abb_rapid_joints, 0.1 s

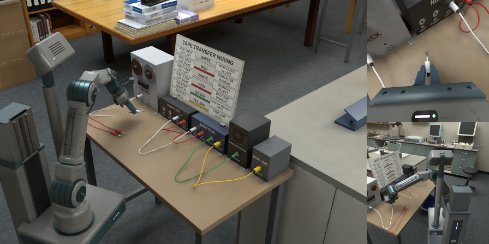R joints -95 26 14 87 -40 63 88, 17 582 62, 42 29 -86, 58 -81 0, 12. Torso joints 293. Base. Camera 975 -922 1086, -36 77 -53, 91 41 -1
MoveAbsJ [-94.7,25.6,14.0,87.1,-39.7,63.5,88.1], vmax, fine, tool0;
g_MoveTo 12.3;
Set_torso [293.5];
Set_base [0.0,0.0,0.0];

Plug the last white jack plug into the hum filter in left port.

MoveAbsJ [-86.5,21.4,16.6,92.4,-38.1,53.0,71.5], vmax, fine, tool0;
g_MoveTo 0.0;
